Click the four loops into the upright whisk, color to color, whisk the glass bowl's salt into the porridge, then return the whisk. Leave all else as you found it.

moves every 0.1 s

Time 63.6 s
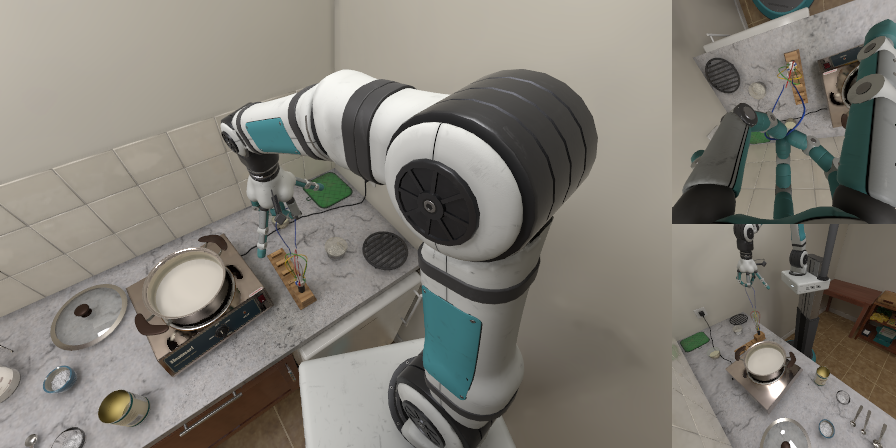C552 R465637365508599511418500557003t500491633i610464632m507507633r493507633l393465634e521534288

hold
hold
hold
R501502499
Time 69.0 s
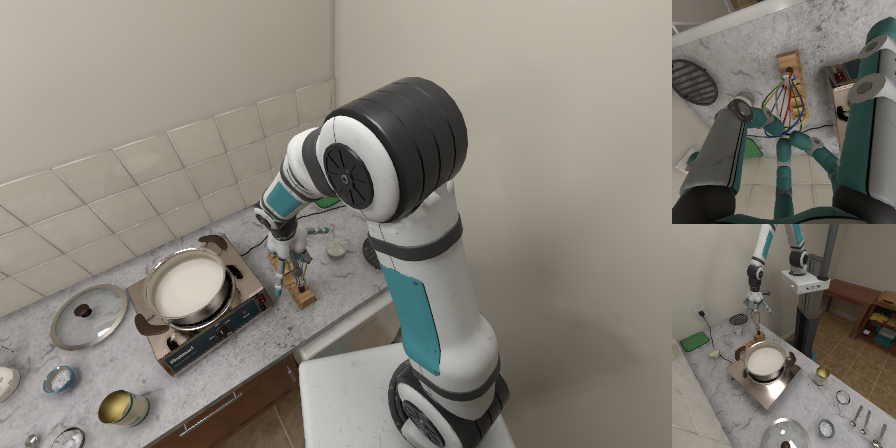C552 R466681364502599517417493555012t500486633i611464631m509511633r492511632l390464631e509542302

R502493499497500501500i501500499l498499498
R502488499494501501500i501500499
R503489502490502501500l499500499
R504494503487502502500i502499498
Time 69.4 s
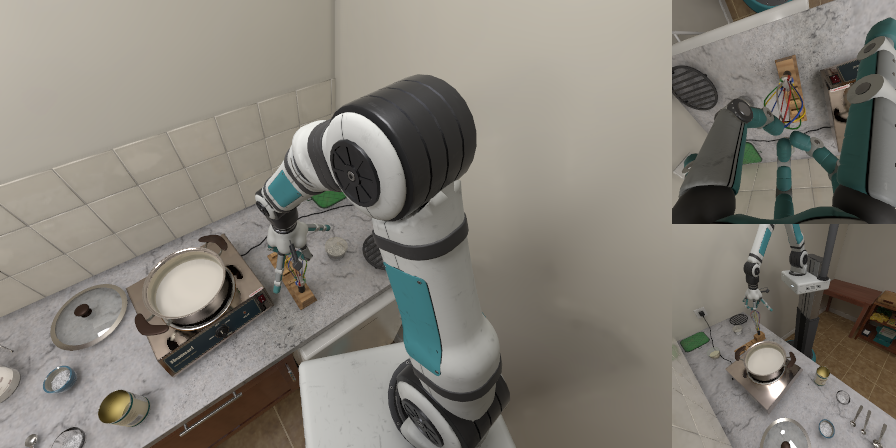C552 R467678364502599511417495556013t500486633i611464631m509512633r492512632l388463629e511542303

R503498502490501502500
hold
Ri501500499
Rt500502500m499499500r501499500
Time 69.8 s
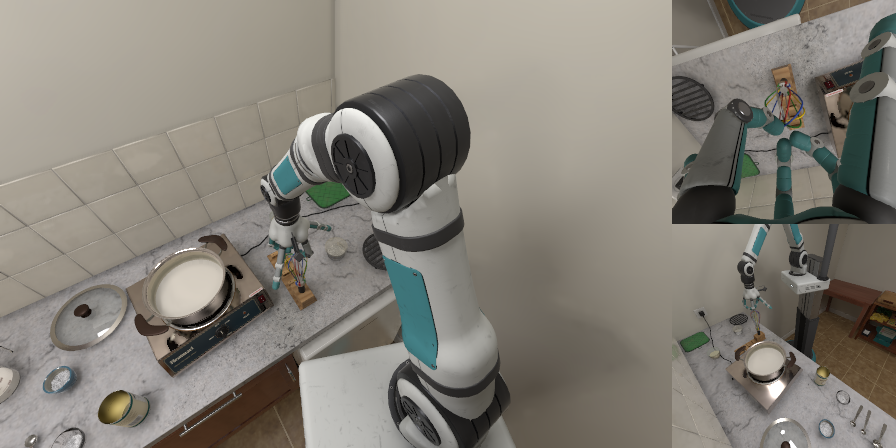C552 R467677364500600499418500557013t500486633i613463629m509512633r492512632l388463629e511543305

Rt500505500m497496500r503496500
Rt500505500
Rt500505500m497496500r503496500
Rt500505500m496496500r503496500
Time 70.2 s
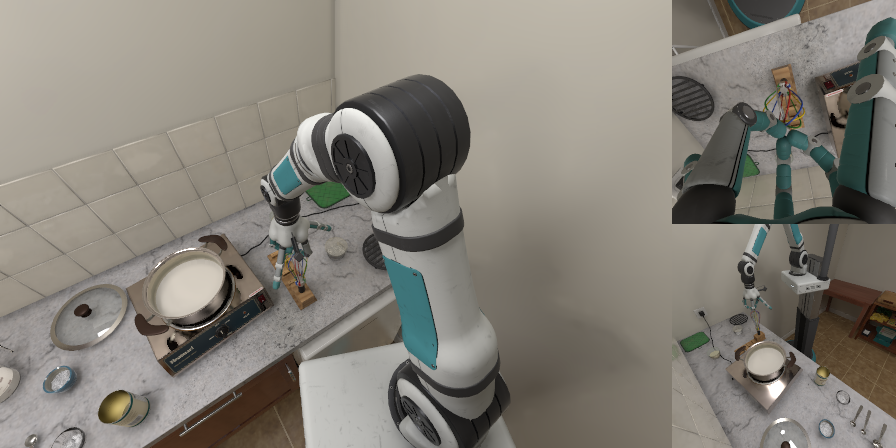C552 R467677364500600500418500557004t500491633i611464631m507508633r493508633l387463629e511543305

Rt500505500m495495501r504495501
Rt500502500m496496500
R501501499t500503498i501500499m496497496r504497497l501500501
R501502500t500504497i499500501m496497496l505501504
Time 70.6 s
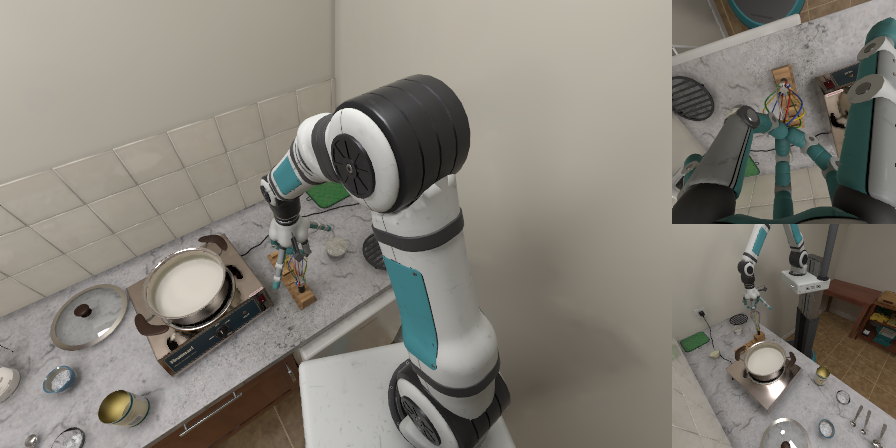C552 R467677364500600500418500557000t500493634i611464631m506505636r494505635l388463629e511543306

R502502500i498501502l506502505
R502503499i497501502l506502505
R502505498m496497497l505502504
R501506499i498500501l504502504
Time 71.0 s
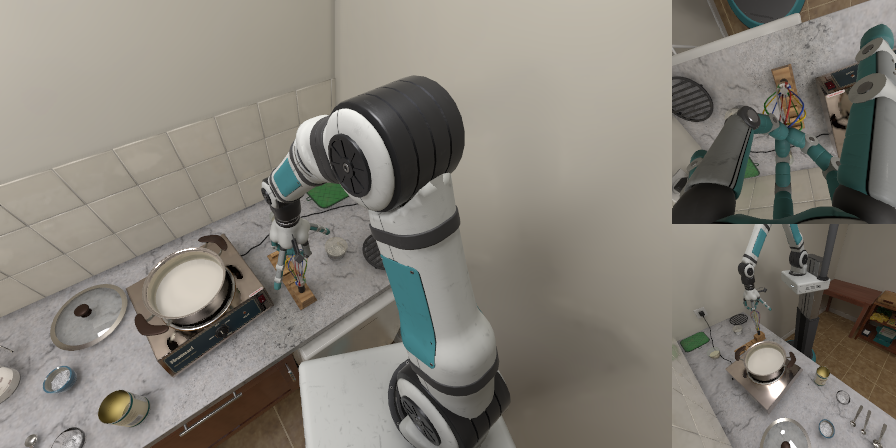C552 R467679364500600500418500557000t500495633i607465634m506505635r494506634l394465635e510544307

R501507499i495501503l504501503
R502510499t500504497i496501503m495496496r504496496l502501502
R502513498t500504498r505496496l501500500
R502516498
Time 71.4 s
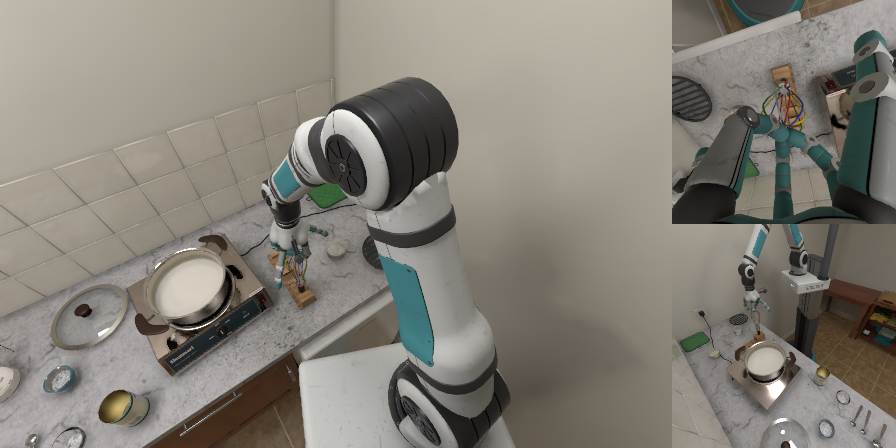C552 R467680365500600500418500557000t500495631i604466636m506506634r494506633l397467637e509545308

hold
hold
R503498498
R502481498
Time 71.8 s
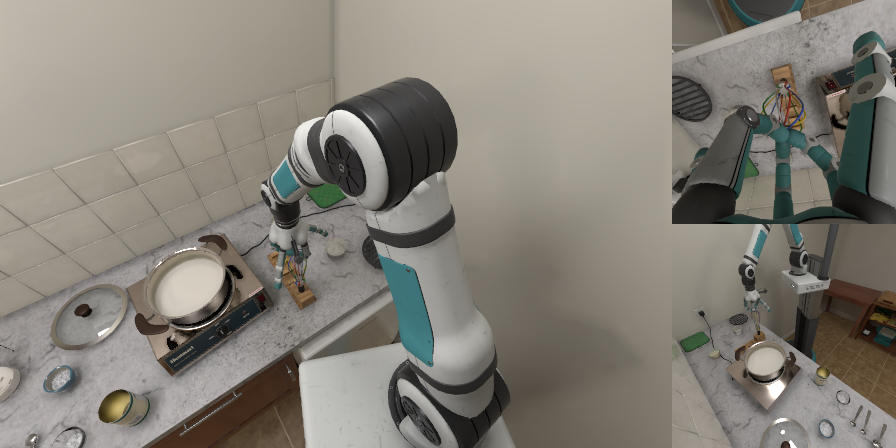C552 R466681365500600500418500557000t500495631i603466637m506506634r494506633l397466637e509545308

R498465498500504500500l501500501
R494457494500509500500t500505497i498501501m494495496r505495496l502501502
R489462490500513500500t500505496i497501502m494494495r506495495l503501502
R484470489500517500500t500506495i496501503m494494494l504501503
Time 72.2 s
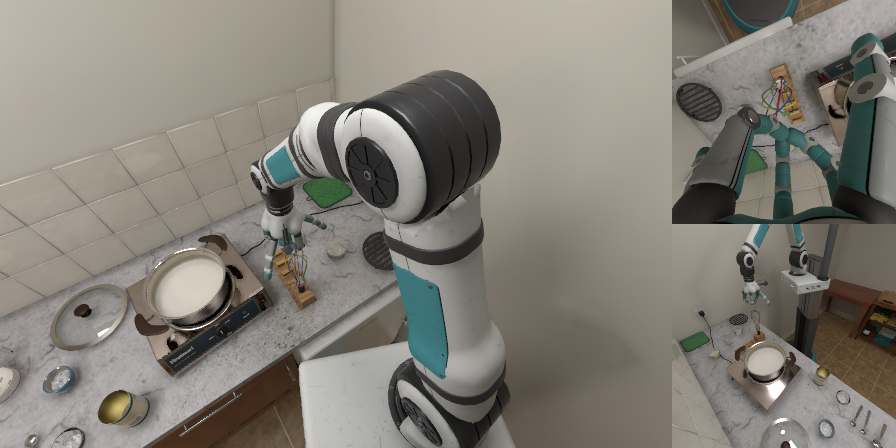C552 R464665362500600500426500567000t500495633i601467638m506506635r494506634l398467638e514540299

R482474490500518500500i496501503r506494494l504501503
R482475489500519500500t500507494i495502503m493493493l505502503
R483475488500519500500t500506496i494502504m494495495r506495495l505502503
R483475487500519500500t500502498i494502503m496497497r504498497l504502502
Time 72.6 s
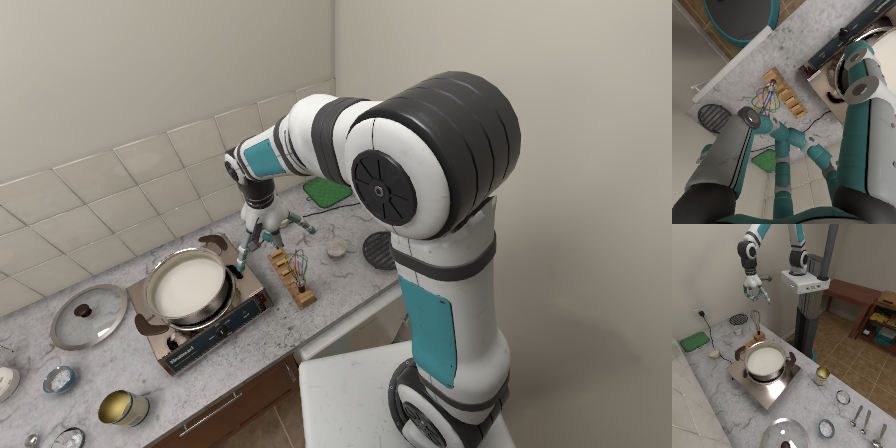C552 R456654358500600500447500585000t500495633i596469641m506505635r494505634l404469642e515538294

R483475487500519501500i499500501m496498497l501500500
R484476487500518501500i503499498l497499498
R486478487500516500500t500502498i506498496m496498497r503498497l495498497
R488481489500514500500i505499497l495498497
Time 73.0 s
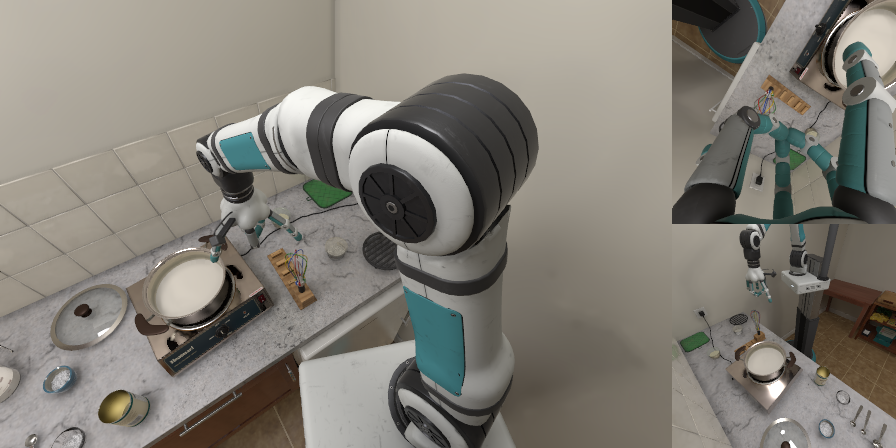C552 R449645353500600500469500595000t500495633i596469642m506506635r494506634l404469641e515536290

R494489493500508500500i504499497l496499498
R499496498i503499498m497498497
hold
hold
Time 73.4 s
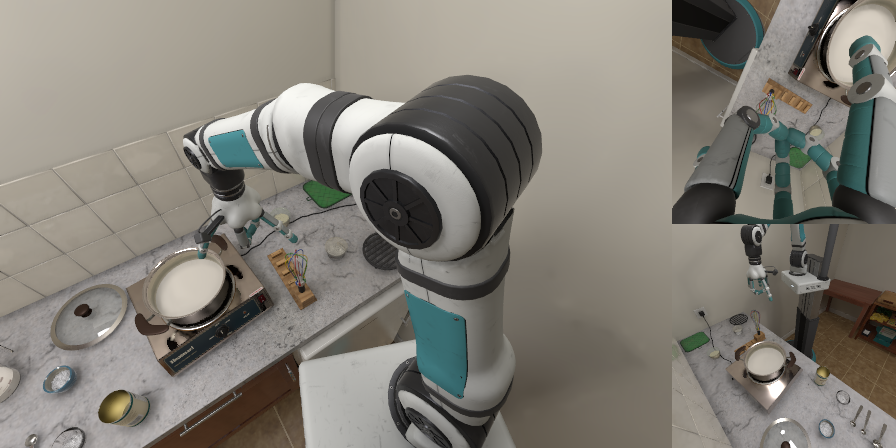C552 R446641351500600500479500598000t500495633i601467639m506506635r493506634l399467639e515536289

hold
B499502500
Rl500500499 B498505500
R501499498 B496508500
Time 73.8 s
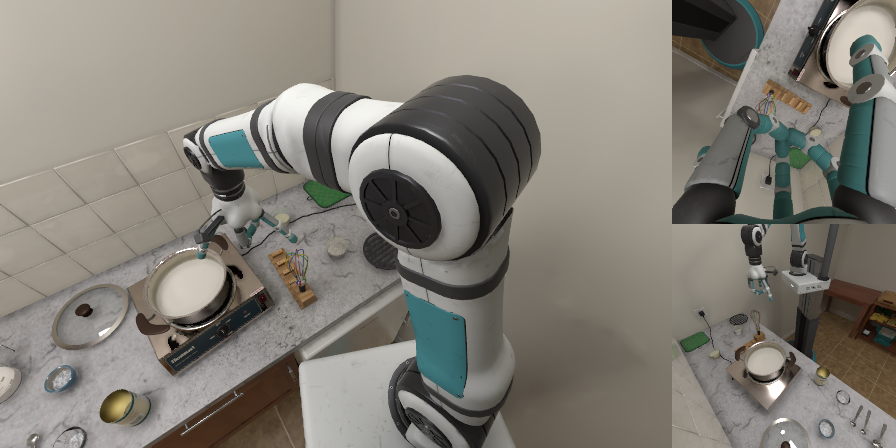C552 R446641351500600500479500598000t500495633i601467638m506506634r493506634l399467639e515536289

B494512500
B492515500
B490519500
B489522500
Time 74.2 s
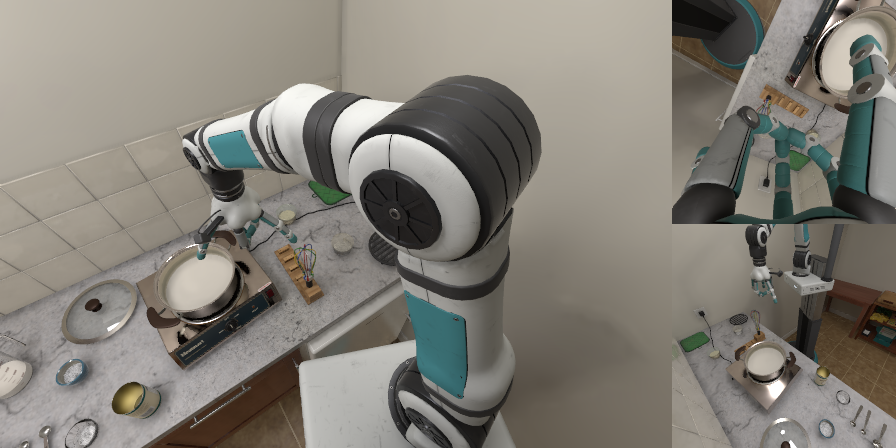C552 R446641351500600500479500598000t500495633i601467638m506506634r493506634l399467638e516536290

B487525500
B486527500
B484530500
B483532500
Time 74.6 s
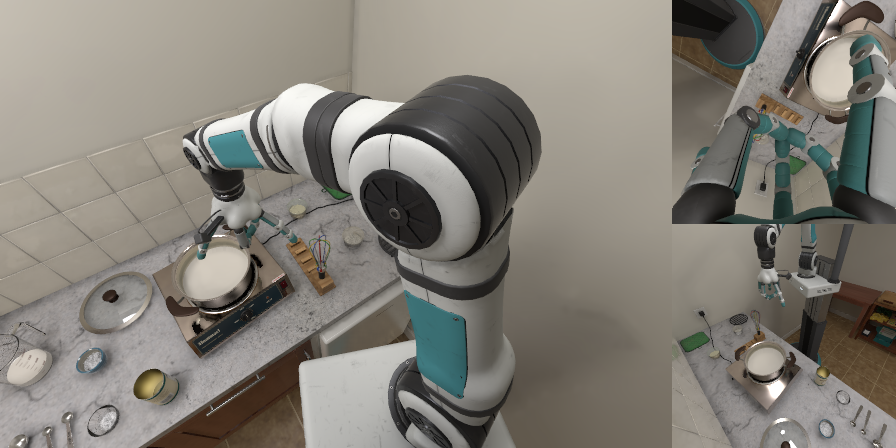C552 R446641351500600500479500598000t500495633i601467638m506506634r493506634l399467638e517536290

B482535500
B481537500
Rr503498497 B480539500
B479541501
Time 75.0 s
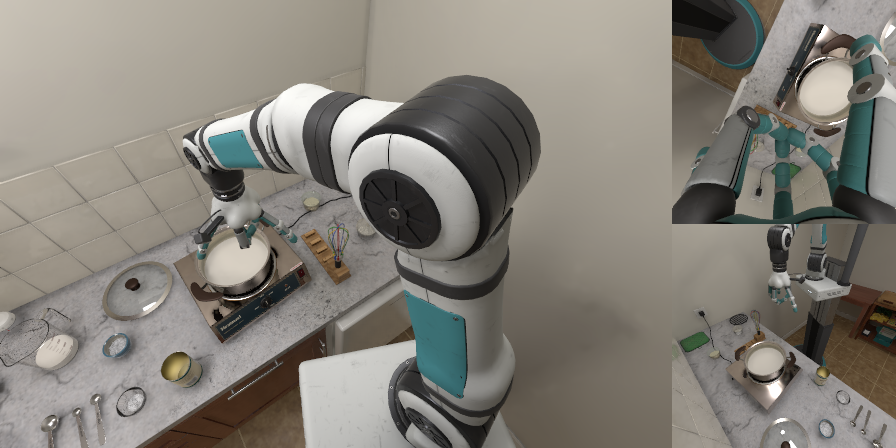C552 R446641351500600500479500598000t500495633i601467638m506506634r493506634l399467638e517536291

B478543501
B477544500
B477545500
B476546500
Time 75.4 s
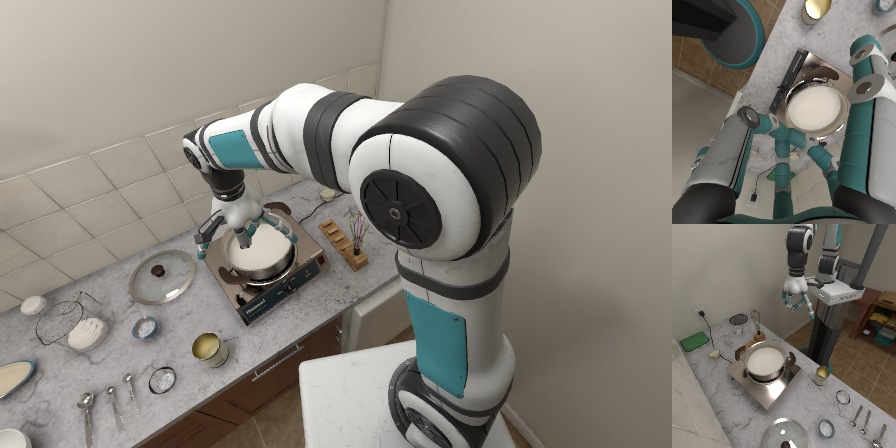C552 R446641351500600500479500598000t500495633i601467638m506506634r493506633l399467638e517536291

B476547500
B476547500
B476547500
B476546500
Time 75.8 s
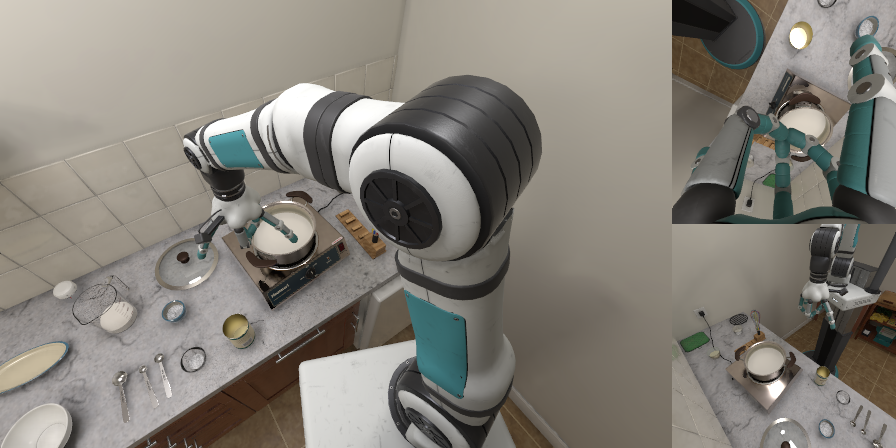C552 R446641351500600500479500598000t500495633i601467638m506506634r493506633l399467638e518536291

Rm497497497 B476546500
B477545500
B477545500
B478543500
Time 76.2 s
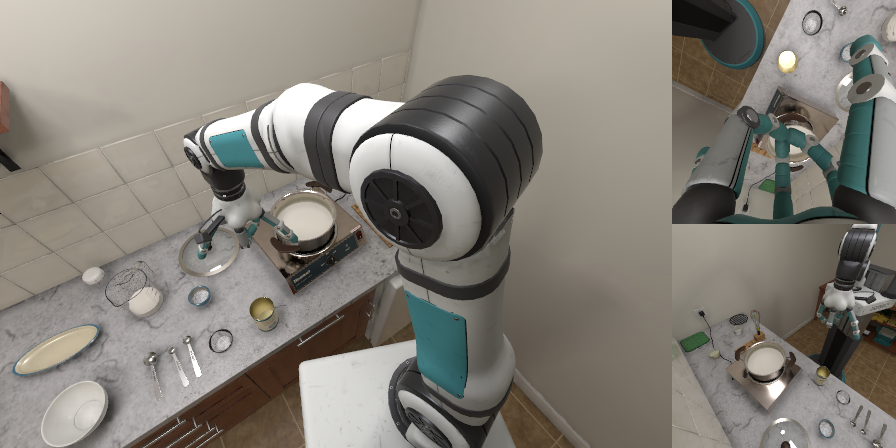C552 R446641351500600500479500598000t500495633i601467638m506506634r493506633l399467638e518536291

B478542500
B479540500
B480538500
Rm497498497 B482536501
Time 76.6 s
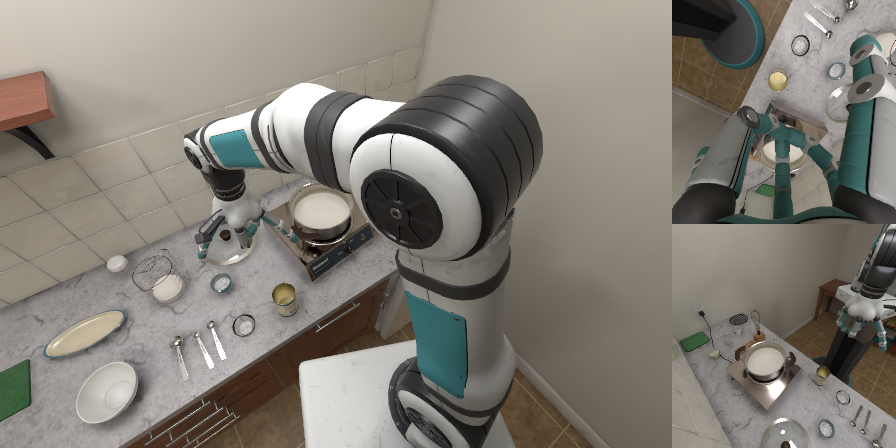C552 R446641351500600500479500598000t500495633i601467638m506506634r493506633l399467638e517536291

B483534501
Rr502498498 B484532500
B485529500
B486526500
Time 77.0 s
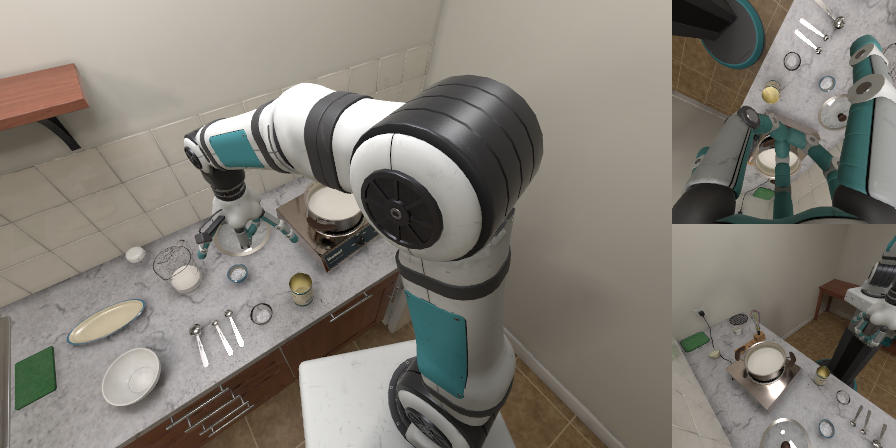C552 R446641351500600500479500598000t500495632i601467638m506506634r493506633l399467638e516536289

B488522500
B490519500
B492517500
B493514500
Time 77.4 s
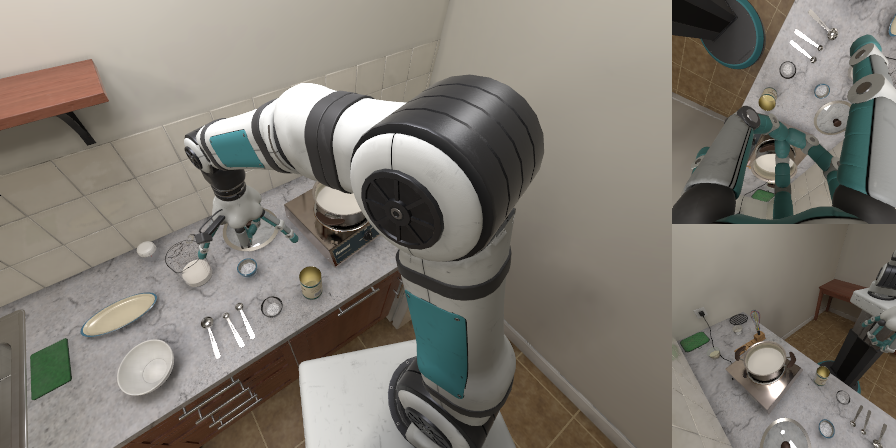C552 R446641351500600500479500598000t500495632i601467638m506506634r493506633l399467638e516536290

B495510500
Rr503498498 B497506500
B498503500
hold
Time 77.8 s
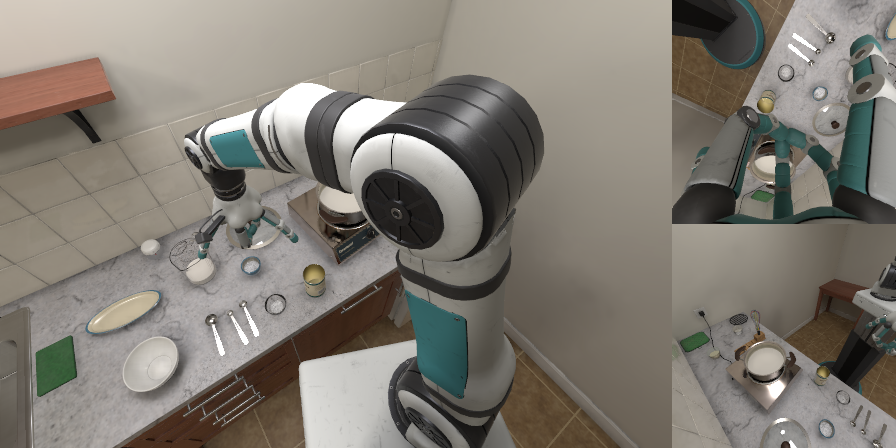C552 R446641351500600500479500598000t500495632i601467638m506506634r493506634l399467638e516536289

hold
hold
hold
Rt500500499m498499499r502499499l500500501
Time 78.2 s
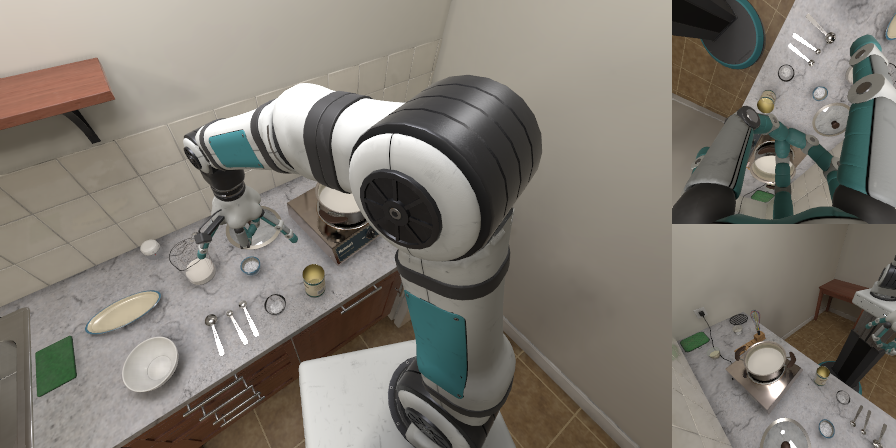C552 R446641351500600500479500598000t500495632i601467638m506506634r493506634l399467638e515536289

Rt500489507i497501502m505508506r495508506l503501502
Rt500461518i492503504m519527517r482527517l508503505
Rt500434518i487504507m534548517r467547517l513504507
Rt500436509i487504507m537552509r464551509l513504507
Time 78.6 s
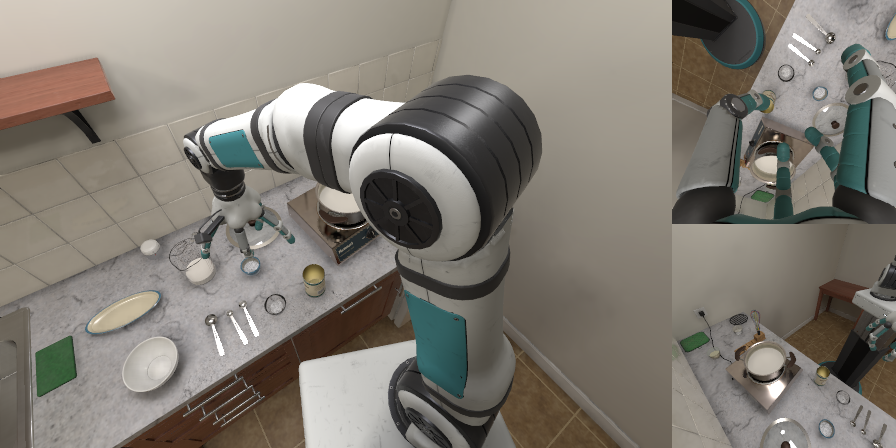C552 R446641351500600500479500598059t500459650i594469642m522529650r478529649l405469642e515536289

Rt500453497m530543497r469543498
Rt500474494m518526493r481527494
Rt500488496m509513495
Rt500494498
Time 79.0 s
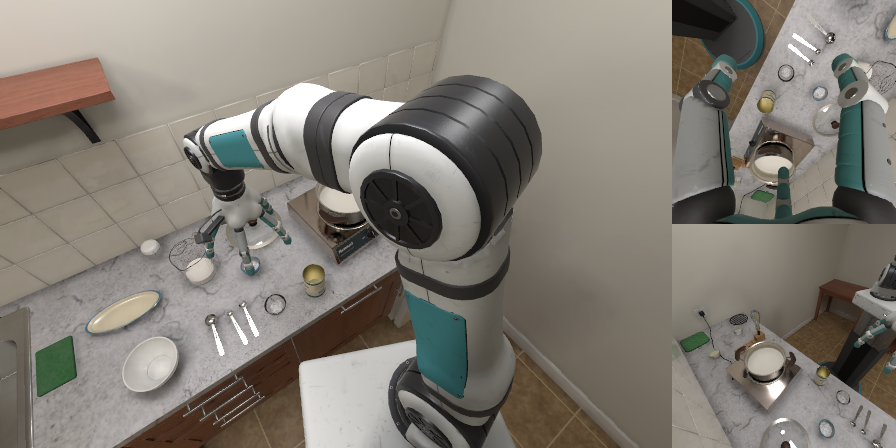C552 R446641351500600500479500598158t500411647i586472647m552571647r448571647l414472647e515536289

R501499501t500507499i498501500m499500499r501500499l503501500
R499500506500501500500t500512500i494502500m496495500r504496500l506502500
R498500508t500513500i492503500m494493500r506493500l508503500
R499499506t500509500i490503500m494492500r506492500l509503500
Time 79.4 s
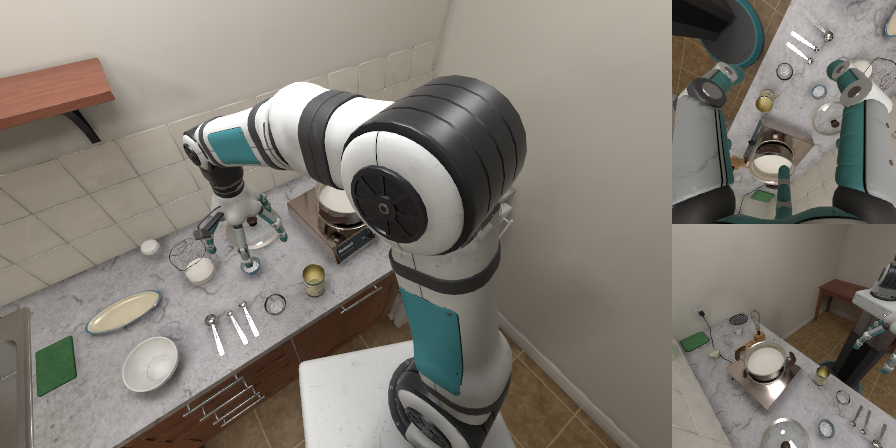C552 R445641354500600500480500598145t500422647i578475647m548566647r452567647l422475647e514537291

R501499501t500506500i490503500m494492500r506491500l510503500
Rt500505500i490503500m494491500r506491500l510503500
Rt500504500i490503500m494491500r506491500l510503500
Rt500504500i490503500m494491500r506491500l510503500
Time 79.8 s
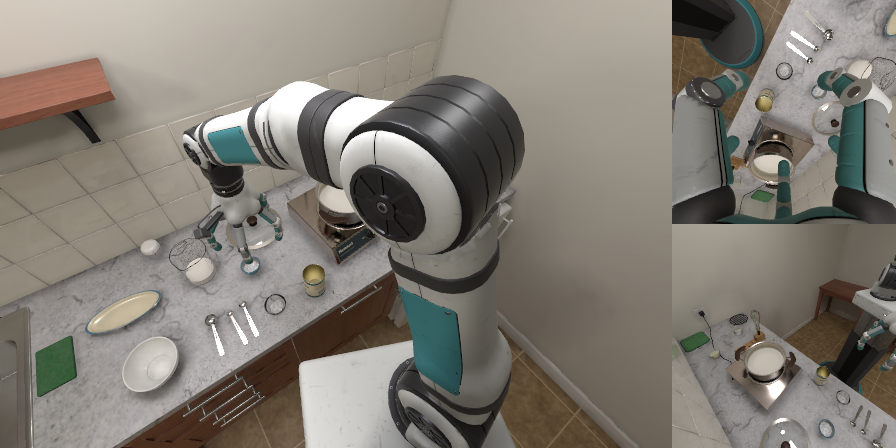C552 R445641354500600500480500598126t500428647i568478647m542557647r458557647l432478647e514537291

Rt500505500i490503500m494491500r507491500l510503500
Rt500506500i490503500m493491500r507491500l510503500
Rt500508500i491503500m497497500r503497500l509503500
Rt500508500i496501500m497497500r503497500l504501500
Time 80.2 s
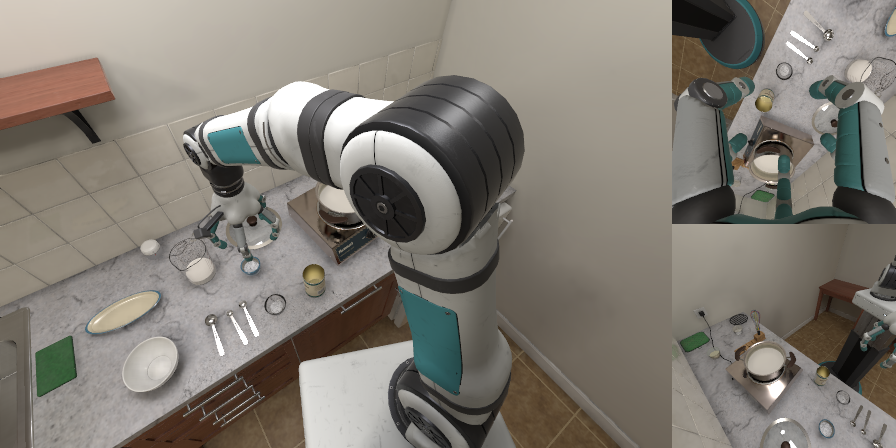C552 R445641354500600500480500598105t500437647i555482647m535548647r465548647l445482647e514537291

Rt500508500i497501500m498498500r502497500l503501500
R502501499t500498499i497501499m497496499r503496499l504501499
R502504499t500504499i489504498m493490498r507490498l512504498e500505500
R502508499t500502500i499500500m500499500r500499500l501500500e500510500
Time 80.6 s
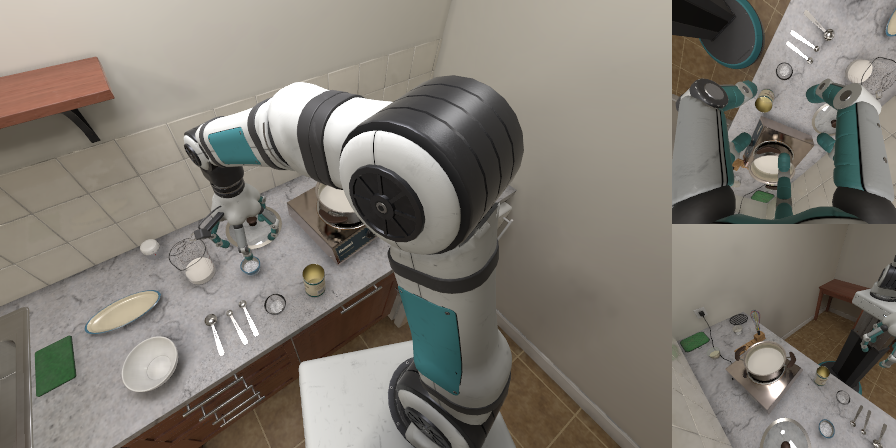C552 R445642354500600500480500598092t500441646i549484646m530542646r470542646l452484646e514536291

R501511499i498501500m499498500r501499500l501501500e500514500
R501514499t500502501i505499501m503504501r497504501l495498501e500516500
R502517499t500501500e500519500
R502520499t500501500i503499500l497499500e499521501
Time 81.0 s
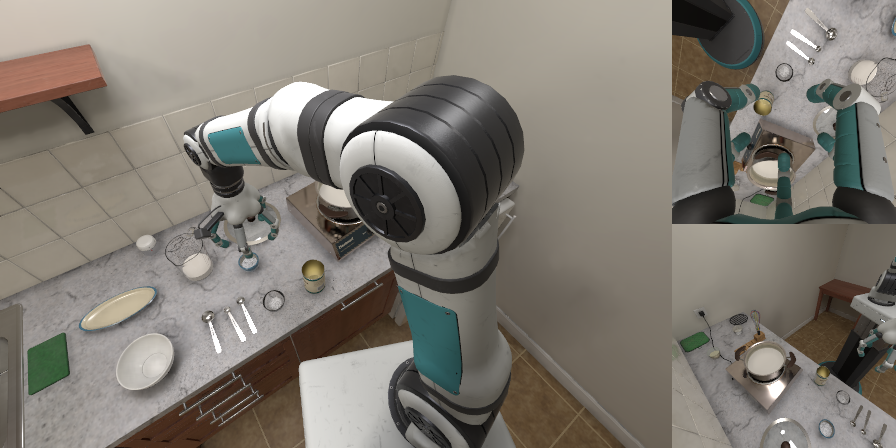C552 R445642354500600500480500598094t500444647i552483647m532544647r468544647l448483647e514536291

R502524499e498522501
R501525499e498522502
R501522499e499521501
R501520499e499520500
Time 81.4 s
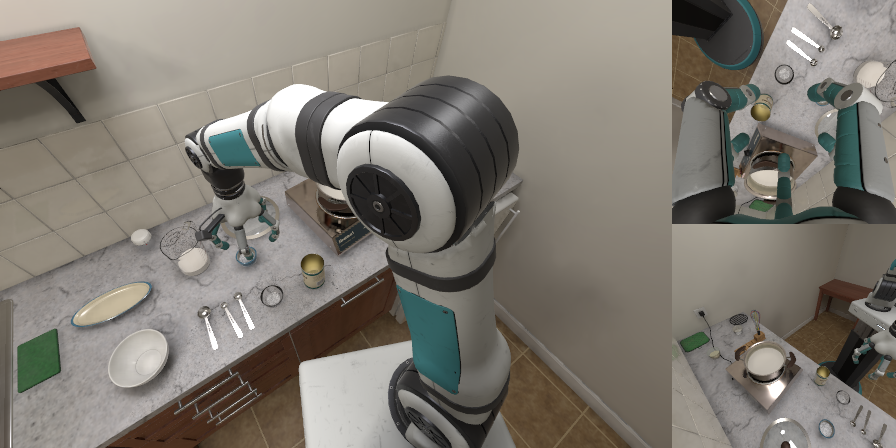C552 R445643354500600500480500598095t500444647i553483647m533545647r468545647l447483646e513536291

R502518499e500520500
R502518499e500520500
R502518499e500520500
R501518499e500520500
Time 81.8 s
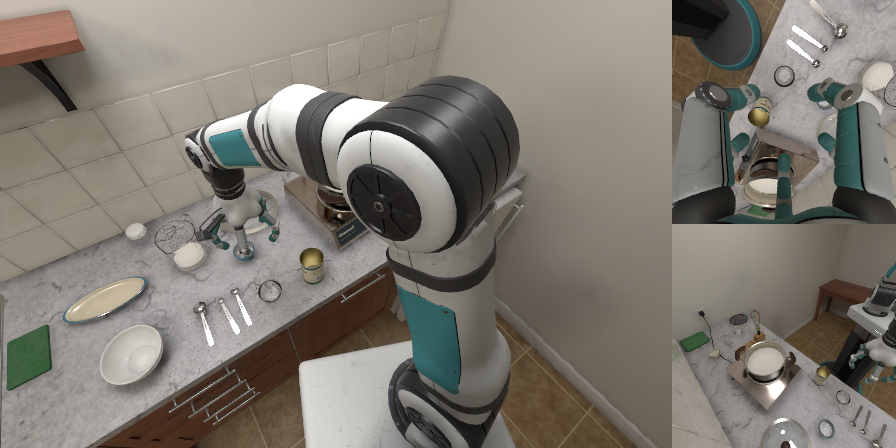C552 R445643354500600500480500598095t500444647i553483647m533545647r468545647l447483646e513537291

R501519499e499521500
R501519499e500521500
R502520499e500521500
R502519499e500521500
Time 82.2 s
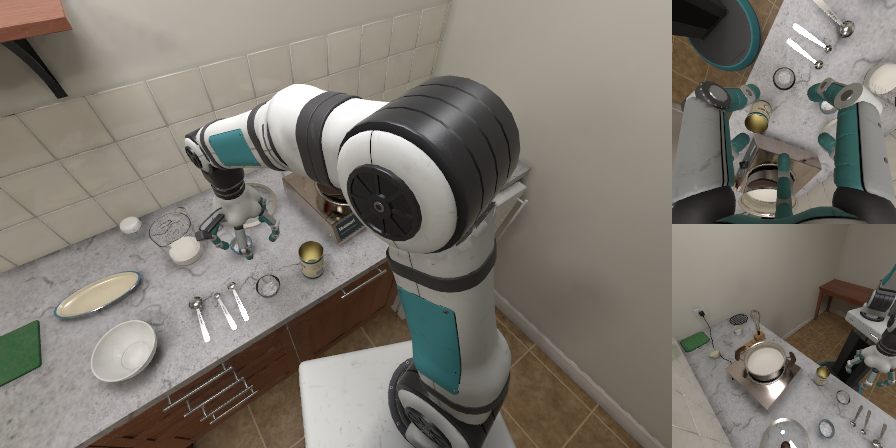C552 R445643354500600500480500598095t500444647i553483647m533545647r468545647l447483646e513536291

R502521499e499521501
R501520499e499521501
R501519499e499521500
R501519499e500521500
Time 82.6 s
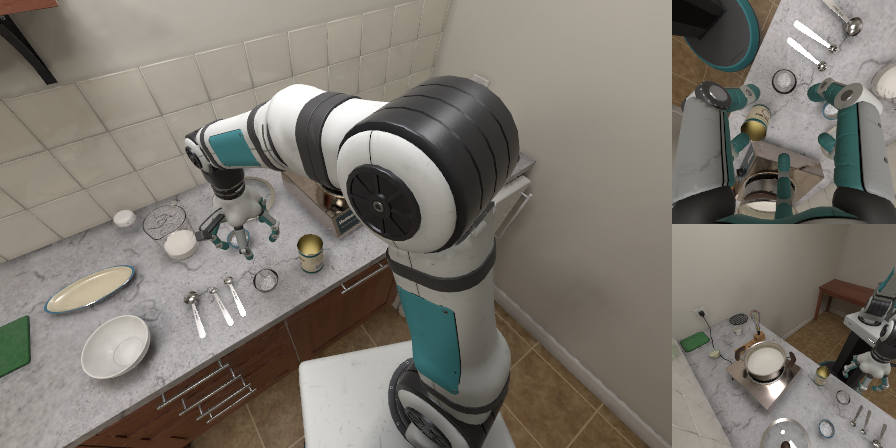C552 R445643354500600500480500598095t500444647i553483647m533545647r468545647l447483646e513536291

R501520499e500521500
R502519499e500521500
R502520499e500521500
R501519499e500521500
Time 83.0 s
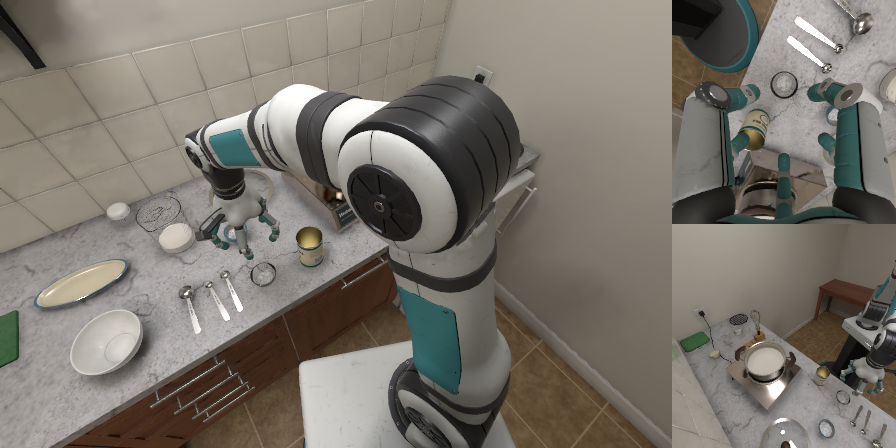C552 R445643354500600500480500598095t500444647i553483647m533545647r468545647l447483646e513536291

R501520499e499521501
R501519500e500520500
R502519500e500520500
R502519499e500520500
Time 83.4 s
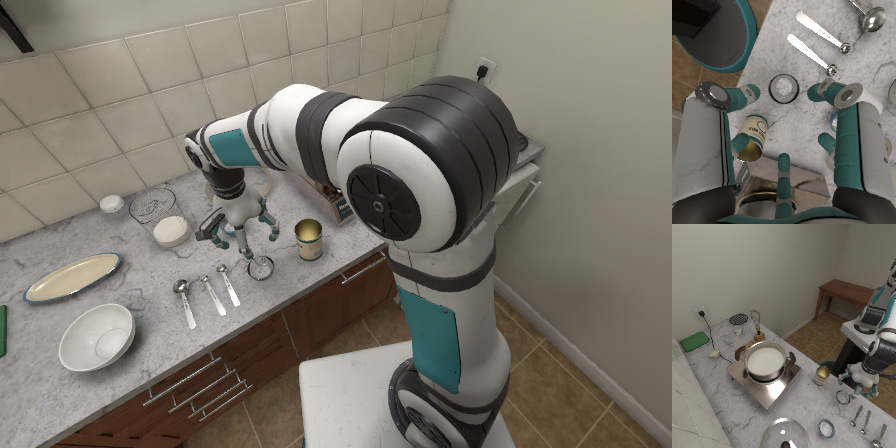C552 R445643354500600500480500598095t500444647i553483647m533545647r468545647l447483646e513536292

R501519499e499520500
R501519499e499520500
R501519499e500520500
R501519499e500520500
